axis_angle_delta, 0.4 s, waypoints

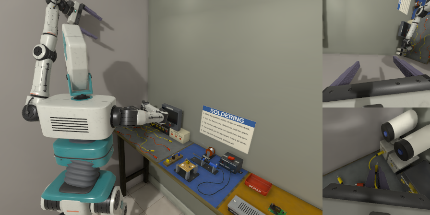R 708 -203 848, 55 23 -80, 19 -97 -16, 10. L 452 41 1617, 62 -64 -45, -51 10 -85, 128. Base. Camera -722 -426 1516, 94 2 -34, 4 -100 4

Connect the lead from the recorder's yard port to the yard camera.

right position: -0.1 -0.6 0.7; rotation: 0.27 -0.02 -0.96 28.0; gripper: 0.0
base: 0.0 0.0 0.0
